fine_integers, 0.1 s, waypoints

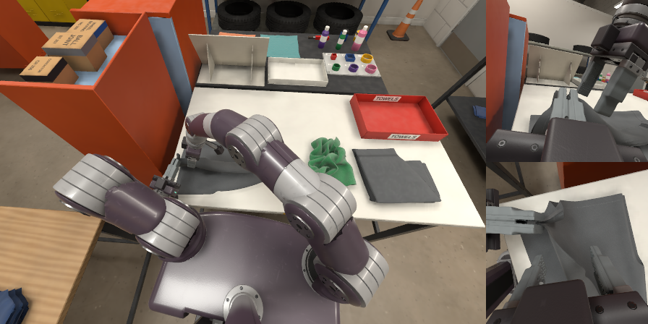R 366 291 141, 2 29 -96, 99 9 5, 67. L 326 350 144, 96 -15 25, -15 -99 -1, 4. Base. Head 12 60. Camera 7 17 810, 49 10 -87, 20 -98 0
36646,29143,14113,-19719,-21784,-3455,6712,32555,34981,14410,18557,-1541,23886,370,0,0,0,2017,10490

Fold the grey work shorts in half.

36441,30232,11554,-19487,-21567,-3415,6712,32510,35004,14430,18459,-1551,24057,200,0,3,0,1995,10485
